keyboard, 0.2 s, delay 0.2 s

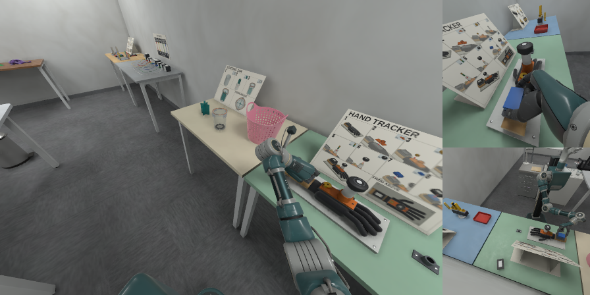R 351 469 401, 58 67 47, 63 0 -78, 36, tips 15 13 125, 15 82 126, 6 45 63, -10 43 56, -22 42 51. Base. Camera 1347, 0 66 75, 100 0 0

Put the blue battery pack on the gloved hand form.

> f4 x15
